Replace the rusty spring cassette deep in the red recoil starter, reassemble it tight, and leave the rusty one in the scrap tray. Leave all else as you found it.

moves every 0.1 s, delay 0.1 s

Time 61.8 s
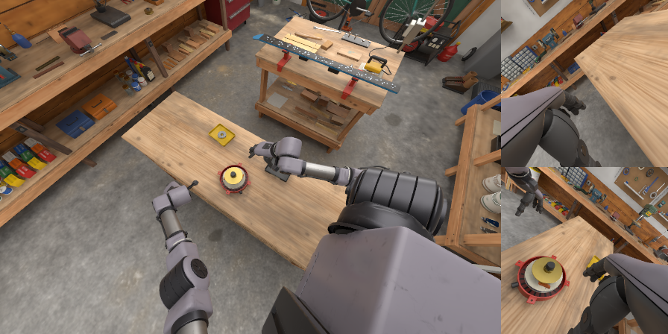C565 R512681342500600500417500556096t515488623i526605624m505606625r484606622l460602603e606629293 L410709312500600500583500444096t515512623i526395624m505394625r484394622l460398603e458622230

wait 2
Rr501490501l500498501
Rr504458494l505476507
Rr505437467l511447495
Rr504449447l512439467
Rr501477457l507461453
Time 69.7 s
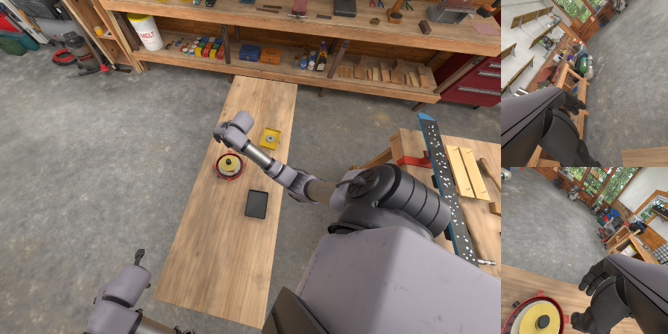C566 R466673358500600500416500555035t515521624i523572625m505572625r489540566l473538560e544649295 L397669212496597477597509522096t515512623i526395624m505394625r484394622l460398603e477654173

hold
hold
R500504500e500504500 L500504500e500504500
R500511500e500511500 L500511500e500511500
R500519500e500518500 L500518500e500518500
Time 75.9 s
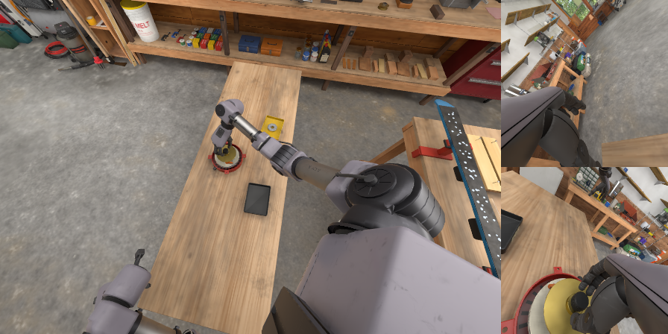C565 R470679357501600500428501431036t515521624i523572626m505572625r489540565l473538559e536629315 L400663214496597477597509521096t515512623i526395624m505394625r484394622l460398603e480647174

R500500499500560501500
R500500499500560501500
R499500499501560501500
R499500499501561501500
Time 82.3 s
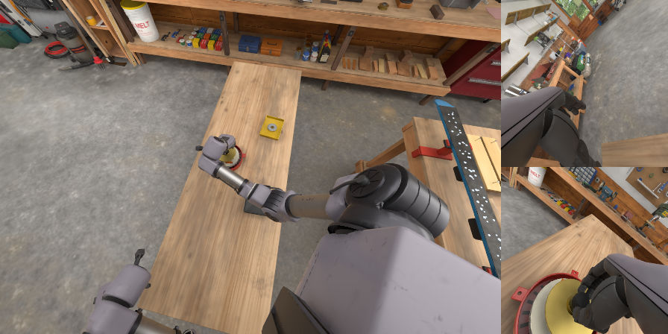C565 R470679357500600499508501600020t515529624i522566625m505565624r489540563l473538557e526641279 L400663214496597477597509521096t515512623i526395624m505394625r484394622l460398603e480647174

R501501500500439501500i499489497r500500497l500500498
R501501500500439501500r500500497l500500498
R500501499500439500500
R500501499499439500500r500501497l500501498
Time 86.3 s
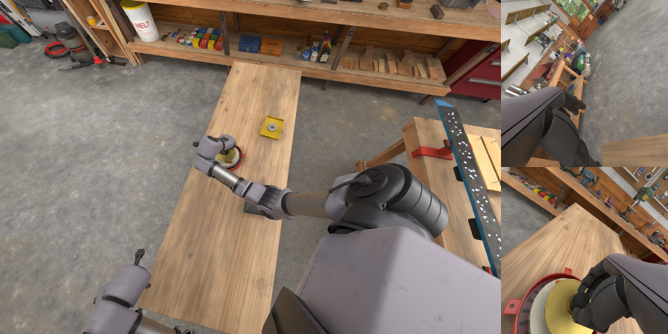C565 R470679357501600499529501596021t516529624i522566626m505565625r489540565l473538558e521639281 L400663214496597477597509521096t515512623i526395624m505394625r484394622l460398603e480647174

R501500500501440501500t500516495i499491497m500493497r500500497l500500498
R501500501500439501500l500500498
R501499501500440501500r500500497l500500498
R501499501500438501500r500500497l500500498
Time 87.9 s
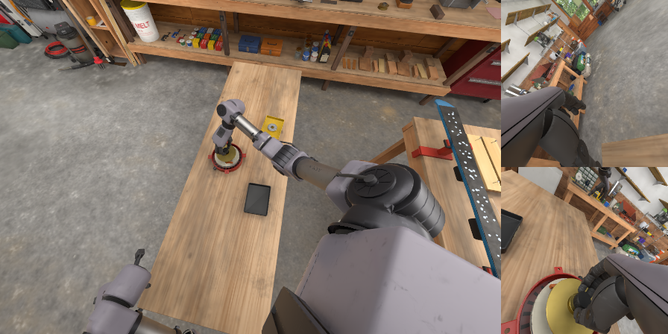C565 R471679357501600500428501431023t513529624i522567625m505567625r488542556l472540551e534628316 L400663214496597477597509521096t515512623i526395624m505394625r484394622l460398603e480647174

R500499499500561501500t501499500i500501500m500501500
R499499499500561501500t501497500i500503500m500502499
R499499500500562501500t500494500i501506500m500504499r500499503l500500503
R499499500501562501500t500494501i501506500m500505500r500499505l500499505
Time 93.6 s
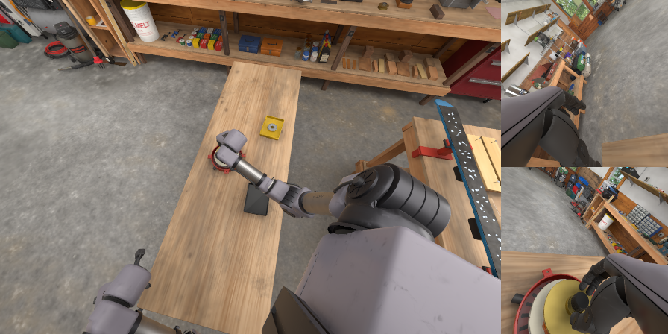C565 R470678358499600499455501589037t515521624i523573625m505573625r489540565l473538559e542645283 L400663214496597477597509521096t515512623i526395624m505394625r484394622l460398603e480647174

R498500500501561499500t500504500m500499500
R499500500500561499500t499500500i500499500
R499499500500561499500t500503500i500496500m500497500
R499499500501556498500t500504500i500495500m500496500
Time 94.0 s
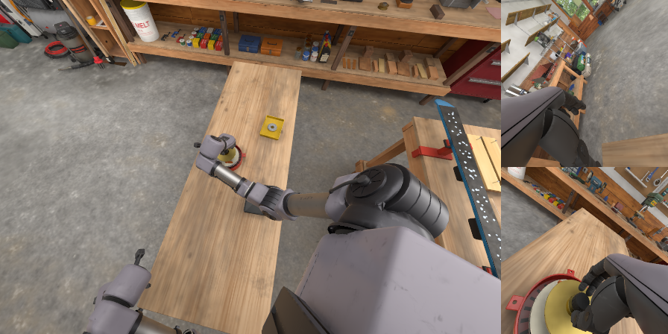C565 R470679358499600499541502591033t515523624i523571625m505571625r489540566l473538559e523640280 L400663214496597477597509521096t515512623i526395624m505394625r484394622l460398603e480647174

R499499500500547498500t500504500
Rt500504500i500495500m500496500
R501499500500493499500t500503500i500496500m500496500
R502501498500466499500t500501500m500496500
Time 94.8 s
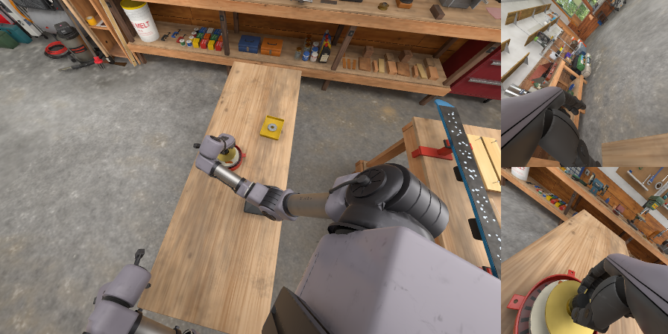C565 R469678358500600499518501598022t516528624i522564626m505565625r489540565l473538559e523640280 L400663214496597477597509521096t515512623i526395624m505394625r484394622l460398603e480647174

R502501500500440500500t500517495i499490497m500492498r500500497
R502501500500439501500r500500497l500500498
R502500501500439501500l500500498
R502500501500439501500r500500497l500500498
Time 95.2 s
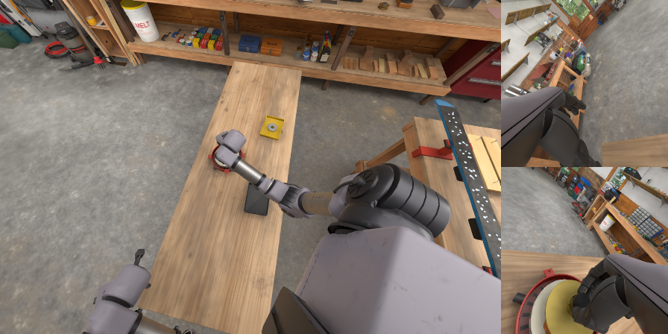C565 R470679357501600500435501576020t516529624i522564625m505564625r489540561l473538555e541645283 L400663214496597477597509521096t515512623i526395624m505394625r484394622l460398603e480647174

R502501501500440501500l500501498
R502501501499439500500
R502501502499439500500r500501498l500501498
R501501502499440500500
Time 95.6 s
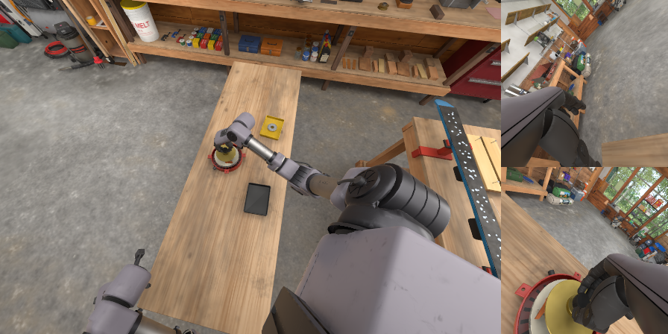C565 R470679357501600501400501498020t516529624i522564625m505564625r489540558l473539553e551640302 L400663214496597477597509521096t515512623i526395624m505394625r484394622l460398603e480647174

R501500502499439500500
R501500502498444500500t499508498i500495499m500497499
R501500502498454500500t500499500i500499500m500499500r500499501l500500501
R500500502499467500500m500499500
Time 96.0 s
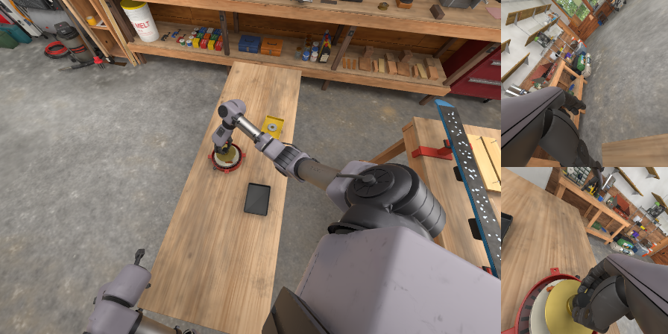C565 R470678358500600500434500425021t516529624i522564626m505565625r488541557l473539552e536629315 L400663214496597477597509521096t515512623i526395624m505394625r484394622l460398603e480647174

Ri500499500m500499500
R501500500500496499500t499501500 L501500500
hold
Rt500502500i500497499
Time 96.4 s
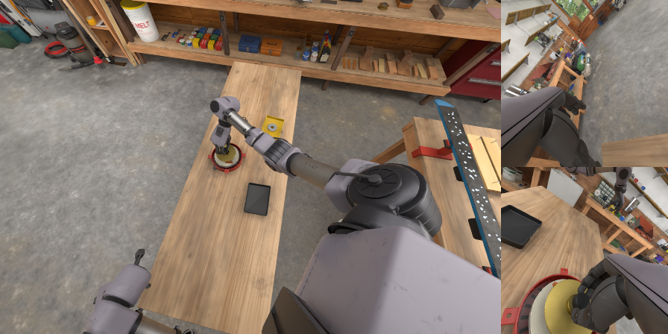C565 R470678358500600500451500413023t516527624i522566626m505565625r488540558l473539553e527623318 L400663214496597477597509521096t515512623i526395624m505394625r484394622l460398603e480647174

R501500500500508500500t500498500i500501499m500503500
R501501500500522500500t500493500i501507499m500508500r500500502l500499502
R501501500500538500500t499492499i501508499m500509499r500500505l500499504
R500500499500551500500t499496500i501507500m500505500r500499506l500499504
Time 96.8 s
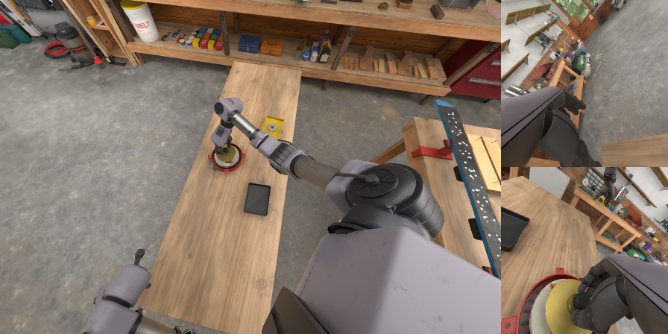C565 R470679358501600500434501425031t516523624i522569625m505570625r489540559l473539554e532626317 L400663214496597477597509521096t515512623i526395624m505394625r484394622l460398603e480647174

R500500499500558500500i500502500m500501500r500500505l500499504
R499500498500561501500r500500503
R498500499500562502500t500501500i500499500m500499500l500500502
R498500499501560501500r500500501
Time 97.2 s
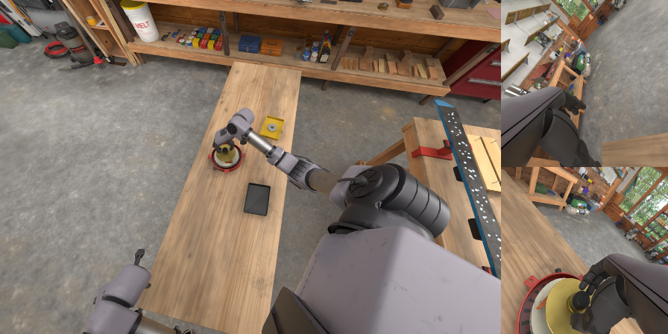C565 R470679358501600499400501499037t515521624i523573625m505573625r489540565l473537559e550637306 L400663214496597477597509521096t515512623i526395624m505394625r484394622l460398603e480647174

R499500500501561501500
R499499499501562500500
R499499500501562500500
R498499500501560499500
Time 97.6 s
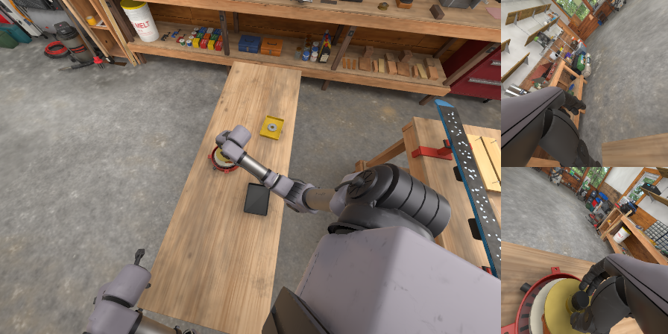C565 R470679358500600498437501578037t515521624i523573625m505573625r489540566l473538559e546645287 L400663214496597477597509521096t515512623i526395624m505394625r484394622l460398603e480647174

R499500500501561499500t500502500i500498500m500498500
R499500500501561499500t500503500i500499500
R498499500501561498500t500508499i500497500m500496499r500500498l500500498
R498499501501560498500t500502500i500499500m500498500r500500501l500500501
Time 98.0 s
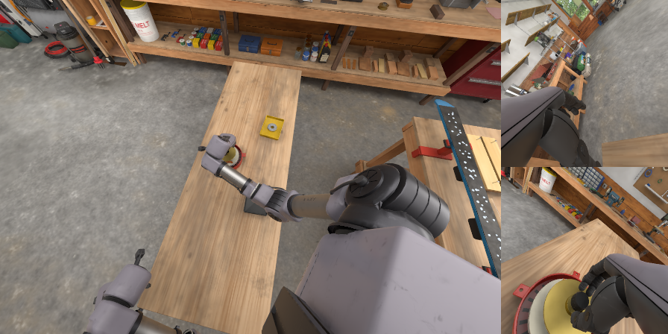C565 R470679358499600499521502598033t515523624i523572625m505571625r489540566l473538559e528642279 L400663214496597477597509521096t515512623i526395624m505394625r484394622l460398603e480647174

R499499500501555499500t500503500i500496500m500496500r500500501l500500501
R500498500500546499500t500498500i500496500m500496500l500500501
R500498500500524498500m500496500
R500499501500492498500t500498500i500496500m500496500
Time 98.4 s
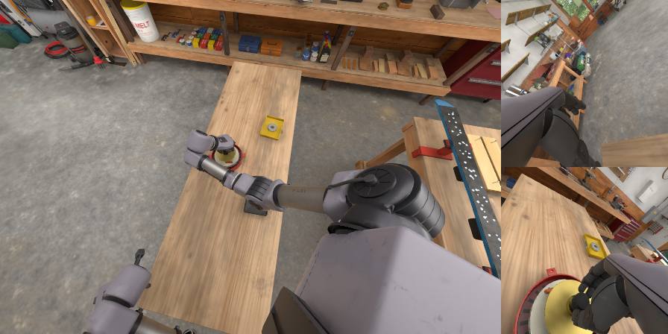C565 R470678358499600500580501559027t515525624i522567625m505566625r489540566l473538560e512632287 L400663214496597477597509521096t515512623i526395624m505394625r484394622l460398603e480647174

R501502499499466499500i500496500
R501502498499450500500i500496500m500501500
R500501499500443501500t501506499i500499499m500498499r500500499l500500499
R500500500501440501500t501513497i500496498m500495498r500500497l500500497
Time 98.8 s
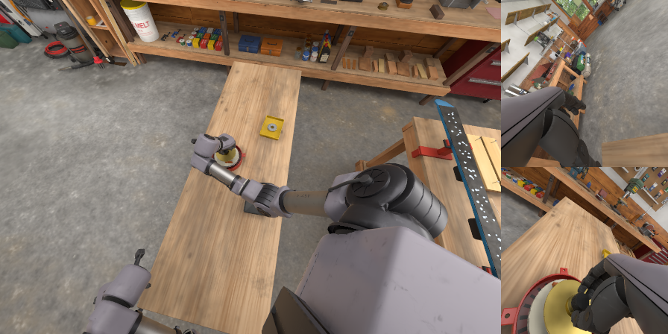C565 R470679358500600499540501592026t515524624i522565625m505564625r489540566l473538559e518637283 L400663214496597477597509521096t515512623i526395624m505394625r484394622l460398603e480647174

R500500499501439501500t502517496i500494498m500493497
R500499500500438501500t501514496i499493498r500500497
R501499500500438501500t500514497i499491498m500493498r500500497l500500498
R500499500500438501500t500513497l500500498
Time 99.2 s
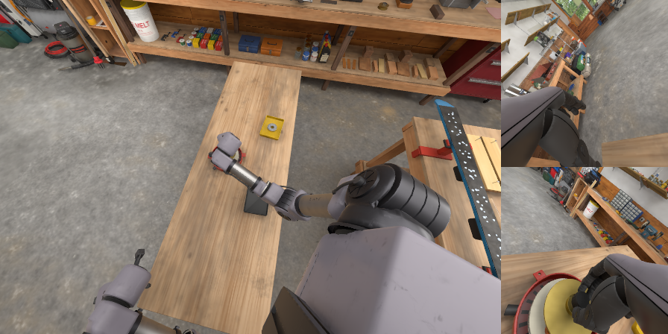C565 R470679358501600499454501589020t516529623i522565625m505563624r489540563l473538557e537645280 L400663214496597477597509521096t515512623i526395624m505394625r484394622l460398603e480647174

R500499500500438501500r500500497l500500498
R501500500499439501500m500492497r500500497l500500498
R501500500499439500500
R501500500499438500500r500501497l500501498
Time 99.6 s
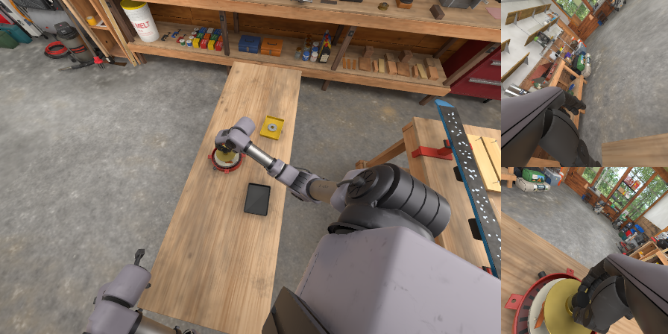C565 R470679358501600501402501520020t516529624i522565625m505563625r489540559l473538554e551642297 L400663214496597477597509521096t515512623i526395624m505394625r484394622l460398603e480647174

R501500500498438500500
R502500500498439500500
R502499500498445500500t500509497i500494498m500494498r500501499l500501499
R502499500498454500500t499507498i500495499m500495498r500502499
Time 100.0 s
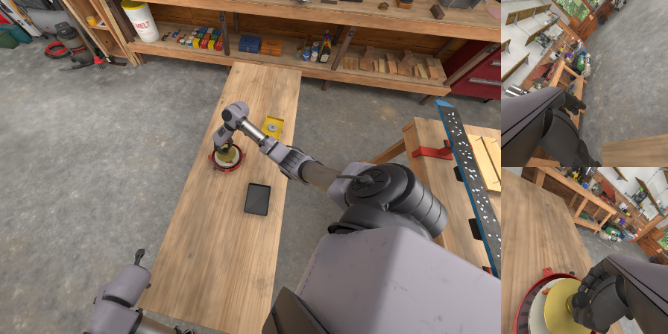C565 R470679358500600501422501437020t515529624i522565625m505563625r488541557l473539552e541632313 L400663214496597477597509521096t515512623i526395624m505394625r484394622l460398603e480647174

Rt500504499i500498499m500498499r500501500
R501499500500507499500t501500500i500499500m500499500r500499501l500499501
R501500500500534499500i500501500m500501500
R501500500500551500500t500499500
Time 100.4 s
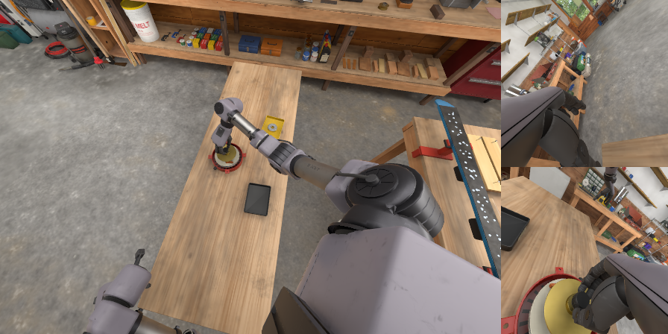C565 R470679358500600500434501425023t515528624i522566625m505564625r488542557l473539552e532626317 L400663214496597477597509521096t515512623i526395624m505394625r484394622l460398603e480647174

R501500499500559500500i500501500
R500500498500561501500t500499500m500500499
R499499499500561501500t500495500i500504500m500504499
R499498500500561501500i501505500m500507500r500499504l500499503
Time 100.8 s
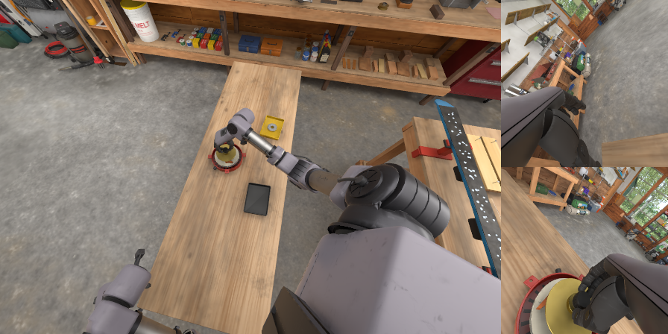C565 R471679358502600500400502499025t515527624i522568625m505566625r488541557l473538553e550637306 L400663214496597477597509521096t515512623i526395624m505394625r484394622l460398603e480647174

R498498500501562501500t500495500m500507500r500499506l500499505
R498499499502561501500m500503501
R498499499502563501500r500500505l500500504
R498499499501562500500m500499500
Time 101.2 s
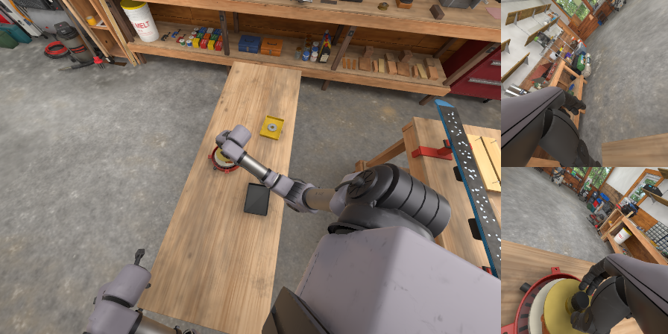C565 R470679358500600499436501577036t515522624i523573625m505573625r489540563l473537557e546645288 L400663214496597477597509521096t515512623i526395624m505394625r484394622l460398603e480647174

R498498500501562500500t500502501i500498500m500497500r500500503
R498498501501561499500t500504500m500497499r500500501
R498499501501561499500t500500501m500499500r500500501
R498499501501562499500t500502500i500496500m500497500
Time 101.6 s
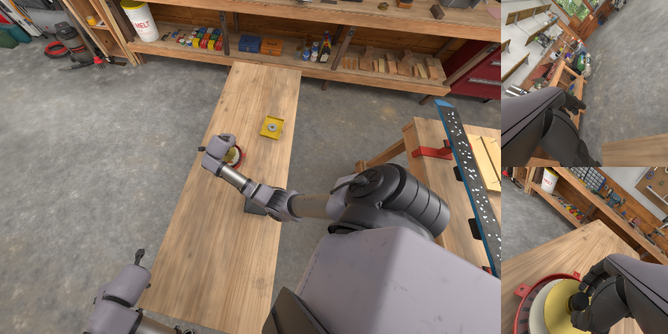C565 R470679358500600498520502598032t515524624i523571625m505570625r489540566l473538559e528642279 L400663214496597477597509521096t515512623i526395624m505394625r484394622l460398603e480647174

R498498500501556499500t500504500i500495500m500496500
R499498500501546499500t500505500i500495500m500495500
R500498500501533499500t500505500i500495500m500495500
R500499500500515500500t500504500i500496500m500496500
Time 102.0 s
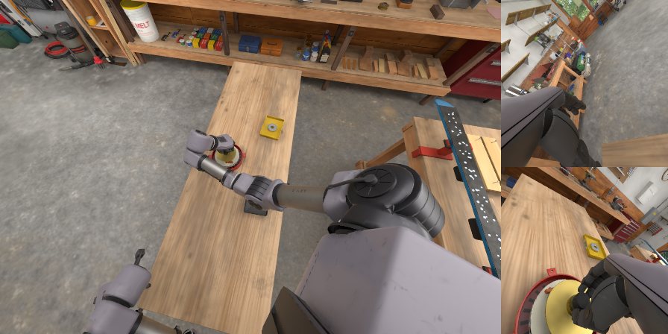C565 R470678358500600500581500558024t515527625i522566625m505566625r489540566l473538559e511631288 L400663214496597477597509521096t515512623i526395624m505394625r484394622l460398603e480647174

R500500500500504500500t501504499i500498499m500498499
Rt501510497i500496498m500496498r500500497l500500498
Rt502517495i499493498m500494497
R500499500500492500500t502517495i499492498m500493497r500500497l500500497
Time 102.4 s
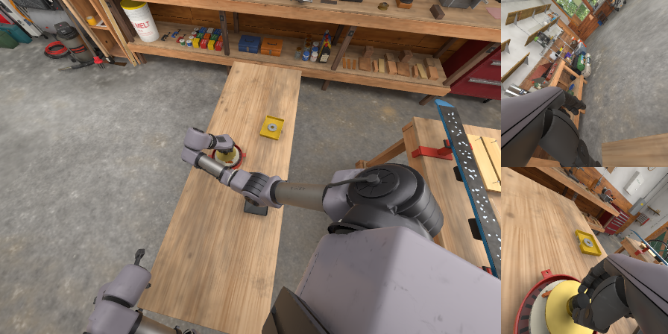C565 R470678358500600500585500552022t515528624i522565625m505565625r489540565l473538558e509629290 L400663214496597477597509521096t515512623i526395624m505394625r484394622l460398603e480647174

R500499500500478500500i499491498m500492497r500500497
R500500500500462500500t502516495r500500497l500500498
R500500500500449500500t501516495r500500497l500500498
R501501500500443500500r500500497l500500498
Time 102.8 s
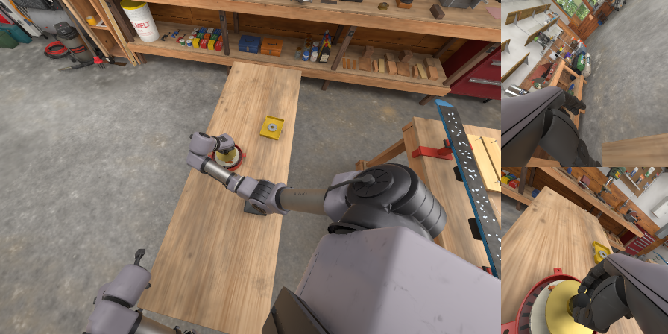C565 R470678358500600500558500582020t515529624i522564625m505565625r489540561l473538556e514634285 L400663214496597477597509521096t515512623i526395624m505394625r484394622l460398603e480647174

R501501500500440501500
R501501500500439501500r500501497l500501498
R501501500500439501500
R501501500500439500500
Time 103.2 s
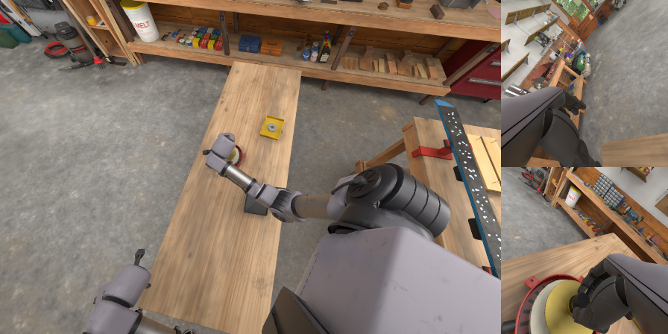C565 R470678358501600500474501597020t515529624i522564625m505564625r488541558l473538553e532644279 L400663214496597477597509521096t515512623i526395624m505394625r484394622l460398603e480647174

R502501500500440500500r500501499l500501498
R501501501499439501500
R501501501499439501500
R501500501499439501500
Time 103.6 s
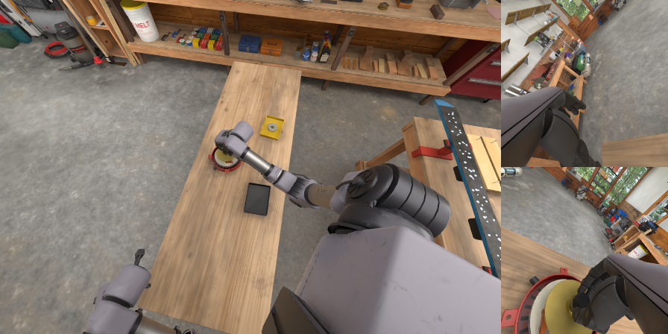C565 R470678357501600501408501540020t516529624i522564625m505564625r488542556l472539551e549644292 L400663214496597477597509521096t515512623i526395624m505394625r484394622l460398603e480647174

R501500501498440500500
R501500502498440500500
R501500502498439500500
R501500502498444500500t500508498i500496499m500497499r500501500
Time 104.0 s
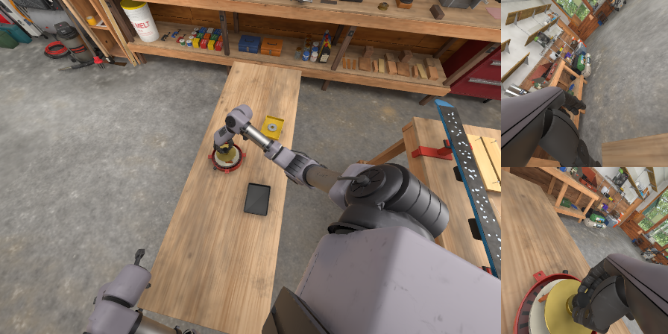C565 R470678358500600501411501455020t516529624i522565625m505564625r488542556l472539551e547635310 L400663214496597477597509521096t515512623i526395624m505394625r484394622l460398603e480647174

R500500501499453500500t500499500i500499500m500499500r500499500
R500500500499476500500i500499500m500501500r500499500
R500500500499507499500t499499500i500499500r500499500
R501500500499534498500t499499500i500500499m500501500r500501500
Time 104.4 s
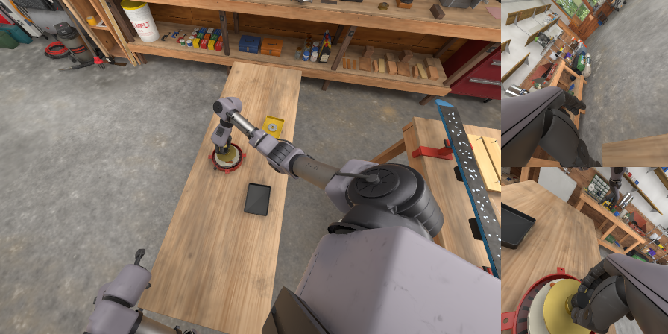C565 R470678358499600500443500418023t517527624i522566626m505565625r488541556l472539551e530625317 L400663214496597477597509521096t515512623i526395624m505394625r484394622l460398603e480647174

R501500499500550499500i500501500m500501500
R501500499500559500500t500495500i500505500m500505500r500500501
R500500499500562501500t500495500i501507500m500506500r500499505l500499504
R499500499500562501500r500499505
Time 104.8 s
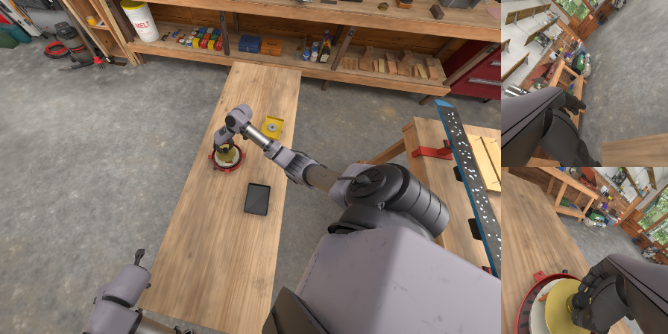C565 R471678358501600500403501477029t516524624i522569626m505569625r488542557l472539551e547634310 L400663214496597477597509521096t515512623i526395624m505394625r484394622l460398603e480647174

R498500499500561501500t499498500i500502499r500499506l500499505
R499500499500560501500i500499500r500499505l500499505
R499500500501562500500r500499504
R499500500501561500500
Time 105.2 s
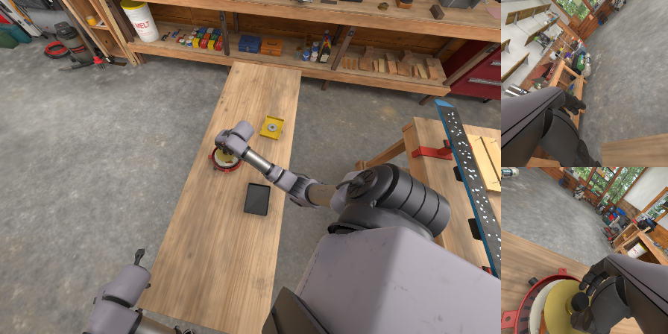C565 R470678358500600499421501561036t515522624i523573625m505572625r489540564l473538558e549644292 L400663214496597477597509521096t515512623i526395624m505394625r484394622l460398603e480647174

R498500500501561499500r500500501l500500501
R499500500500561499500t500501500i500499500
R498500500501561499500t501506499i500497499m500498499
R498500500501562499500t500501500i500498500m500499500
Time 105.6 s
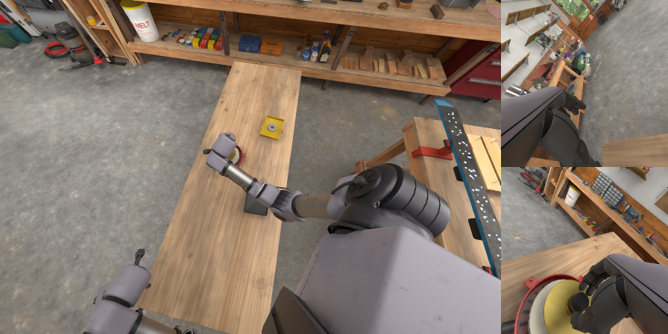C565 R470678358499600499498501600035t515522624i523572625m505572625r489540566l473537559e533644279 L400663214496597477597509521096t515512623i526395624m505394625r484394622l460398603e480647174

R498499500500561499500t500503500i500496500m500496500
R499498500500555498500t500502501m500493501
R500498500500547498500i500495500m500496500
Rt500503500i500495500m500496500
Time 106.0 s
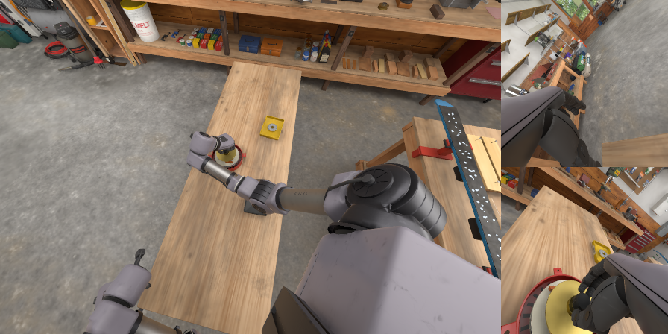C565 R470678358499600500572501569026t515526624i522568625m505567625r489540566l473537559e515634285 L400663214496597477597509521096t515512623i526395624m505394625r484394622l460398603e480647174

R501500500500493499500t500505500i500495500m500499500
R501501499500467499500t500503499i500499499m500498499
R501501498500451500500t500509498i500497499m500496499r500500499l500500499
R501501499500442500500t500515495i500494498m500493497r500500497l500500497
